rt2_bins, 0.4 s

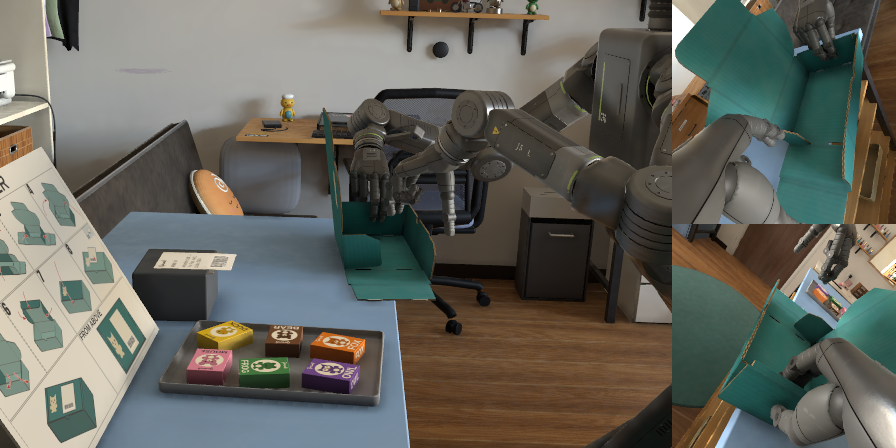R 476 -116 905, -1 21 -98, -5 98 21, 4, tips 13 38 123, 23 57 124, 6 58 124, -10 44 56, -22 42 51. L 411 180 984, 5 -6 -100, -70 71 -8, 96, tips 15 12 123, 23 -106 124, 7 -106 125, -10 -40 67, -21 -39 60. Base. Camera 517 1486 1341, 2 -96 -27, -100 -3 3

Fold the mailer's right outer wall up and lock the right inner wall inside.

0 128 128 118 123 128 129 255 129 128 128 128 130 129 128 131 130 128 128 128 128 128 128 128 128 128 128 128 128 0 128 128 128 128 128 128 128 128 128 128 128 128 128 128 128 128 128 128
